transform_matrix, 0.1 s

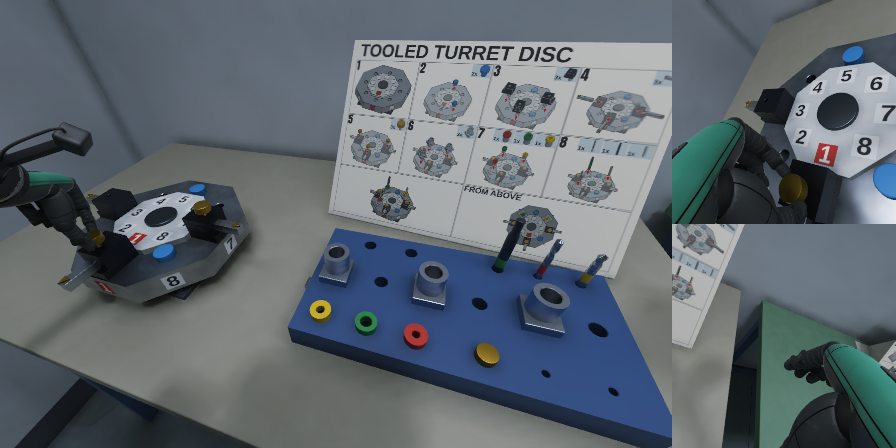R 372 -401 306, 0 1 -100, 90 -43 0, 96, tips 15 -12 123, 21 106 124, 4 106 125, -13 107 122, -28 104 102. L 351 508 101, 0 0 -100, -72 -69 0, 15, tips 17 -25 124, 15 -67 125, 7 -45 69, -10 -42 63, -22 -41 56. Base. Head 17 32. Camera 153 27 384, 72 25 -65, 29 -96 -5
right matrix: 0.426 0.905 -0.001 0.372 0.905 -0.426 0.007 -0.401 0.006 -0.004 -1.000 0.306; gripper: 0.096; thumb: 0.015 -0.012 0.123; index: 0.021 0.106 0.124; middle: 0.004 0.106 0.125; ring: -0.013 0.107 0.122; little: -0.028 0.104 0.102
left matrix: 0.694 -0.720 0.000 0.351 -0.720 -0.694 0.003 0.508 -0.002 -0.002 -1.000 0.101; gripper: 0.015; thumb: 0.017 -0.025 0.124; index: 0.015 -0.067 0.125; middle: 0.007 -0.045 0.069; ring: -0.010 -0.042 0.063; little: -0.022 -0.041 0.056
base: 0.000 0.000 0.000
head: 0.300 0.555

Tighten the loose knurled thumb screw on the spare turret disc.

right matrix: 0.426 0.905 -0.001 0.372 0.905 -0.426 0.008 -0.401 0.007 -0.004 -1.000 0.306
left gripper: 0.000; thumb: 0.018 -0.039 0.121; index: 0.017 -0.053 0.122; middle: 0.007 -0.045 0.068; little: -0.021 -0.041 0.055
